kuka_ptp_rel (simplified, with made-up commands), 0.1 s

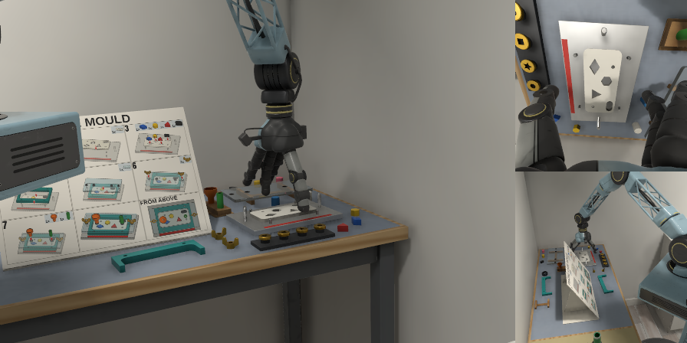R joints 17 57 9 85 -13 39 -51, 806 -145 861, 0 0 -100, 65 76 0, 151, tips 0 -89 177, 30 125 157, 0 86 178, -30 125 157. Torso joints 592. Camera -428 -617 1198, 90 39 -21, 39 -92 -5

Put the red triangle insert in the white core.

PTP_REL {A1 0.44, A2 -0.34, A3 0.32, A4 0.05, A5 -0.27, A6 0.35, A7 -1.05}
GRIP(133.6)
SET_thumb({thumb_x 0.0, thumb_y 3.6, thumb_z 1.0})
SET_middle({middle_x 0.0, middle_y -3.1, middle_z 0.2})
